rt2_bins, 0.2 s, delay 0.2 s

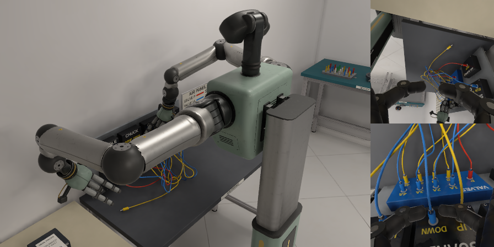R 570 -60 234, 24 3 -97, 4 100 4, 16, tips 0 -18 129, 23 95 135, 0 16 130, -23 103 129. L 345 499 330, 8 -55 -83, 99 15 0, 17, tips 0 18 128, 23 -100 131, 0 -16 131, -23 -100 131. Base. Camera -517 976 1077, 59 -65 -47, -75 -66 -2

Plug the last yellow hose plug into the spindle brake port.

0 110 164 134 128 125 143 222 128 128 128 128 128 128 128 128 128 128 128 128 128 128 128 128 128 128 220 128 128 128 128 128 128 128 128 128 128 128 128 128 128 128
